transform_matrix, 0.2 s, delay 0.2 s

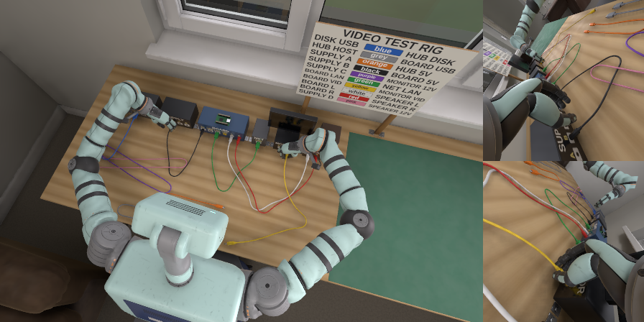R 627 -200 791, 8 0 -100, -7 100 0, 5, tips 13 30 104, 20 46 105, 5 48 105. L 596 279 850, 6 0 -100, 2 100 0, 20, tips 13 -23 105, 20 -56 105, 5 -56 106. Base. Camera 169 -156 1792, 36 11 -93, 27 -96 -1
right matrix: -0.994 -0.067 0.082 0.627 -0.067 0.998 0.004 -0.200 -0.082 -0.002 -0.997 0.791; gripper: 0.005; thumb: 0.013 0.030 0.104; index: 0.020 0.046 0.105; middle: 0.005 0.048 0.105
left matrix: -0.998 0.020 0.058 0.596 0.020 1.000 -0.004 0.279 -0.058 -0.003 -0.998 0.850; gripper: 0.020; thumb: 0.013 -0.023 0.105; index: 0.020 -0.056 0.105; middle: 0.005 -0.056 0.106
base: 0.000 0.000 0.000

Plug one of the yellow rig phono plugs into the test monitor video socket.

right matrix: -0.994 -0.067 0.082 0.632 -0.067 0.998 0.003 -0.203 -0.082 -0.002 -0.997 0.794; gripper: 0.000; thumb: 0.015 0.049 0.097; index: 0.018 0.036 0.101; middle: 0.004 0.039 0.100
left matrix: -0.998 0.020 0.057 0.595 0.020 1.000 -0.004 0.279 -0.057 -0.003 -0.998 0.850; gripper: 0.021; index: 0.021 -0.056 0.105; middle: 0.005 -0.056 0.105
